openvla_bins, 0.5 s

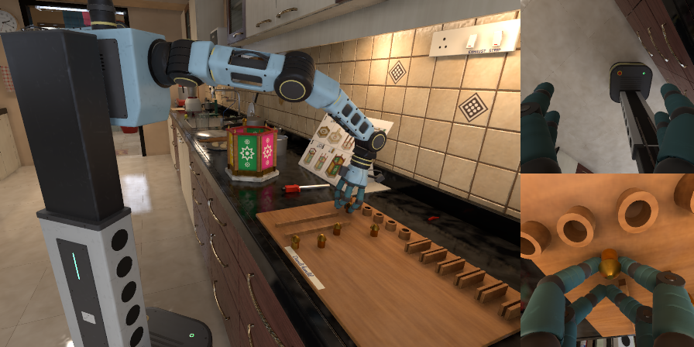R 263 101 889, -27 92 28, 10 32 -94, 13, tips 18 -12 131, 19 17 131, -19 4 131, -19 -7 131. L -545 -346 1172, -1 95 32, 95 11 -30, 112, tips 19 66 131, 19 -66 131, -19 -66 131, -19 66 131. Base. Camera 415, 1 -95 -32

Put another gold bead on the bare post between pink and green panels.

99 58 138 128 135 131 0 128 128 128 128 128 128 128 128 128 128 128 128 128 128 128 128 128 128 255 128 128 128 128 128 128 128 128 128 128 128 128 128 128 128
